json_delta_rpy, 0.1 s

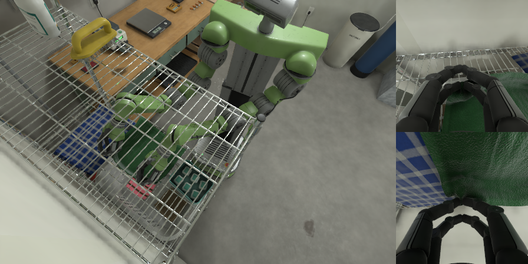R 706 -438 1184, 66 -16 -73, 25 97 0, 0, tips 18 -9 143, 18 7 143, -18 5 142, -18 -5 142. L 754 -230 1185, 80 -27 -54, -32 -95 0, 0, tips 18 4 146, 18 -5 147, -18 -7 145, -18 9 145. Camera 899 29 2078, -46 -14 -88, -41 91 7

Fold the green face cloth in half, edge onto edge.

{"right": {"position": {"x": -18.7, "y": 3.3, "z": 6.1}, "rotation": {"roll": -0.5, "pitch": -1.5, "yaw": -0.2}}, "left": {"position": {"x": -19.0, "y": 4.9, "z": 5.6}, "rotation": {"roll": -0.5, "pitch": -1.3, "yaw": 0.1}}}
